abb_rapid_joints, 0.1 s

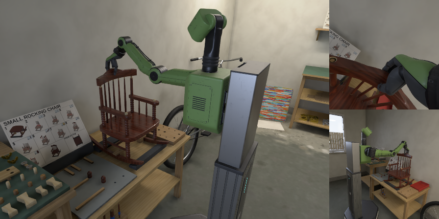R joints 80 1 48 -92 -1, 754 -163 482, 0 -1 -100, 100 0 0, 23, tips 17 27 124, 25 66 125, 6 65 125, -10 43 56. Torso joints 662. Base. Camera -270 854 838, 48 -78 -39, -84 -53 3
MoveAbsJ [80.1,0.6,48.5,-91.7,-1.1], vmax, fine, tool0;
g_MoveTo 23.3;
Set_thumb [17.0,27.2,124.0];
Set_index [24.5,65.7,125.4];
Set_middle [5.9,65.3,125.3];
Set_ring [-10.1,43.2,55.7];
Set_torso [661.6];
Set_base [0.0,0.0,0.0];

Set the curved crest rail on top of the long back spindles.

MoveAbsJ [78.6,0.6,49.7,-91.5,-1.0], vmax, fine, tool0;
g_MoveTo 8.8;
Set_thumb [20.0,60.2,111.0];
Set_index [22.0,49.4,120.1];
Set_middle [5.9,50.1,119.0];
Set_ring [-10.1,43.3,55.7];
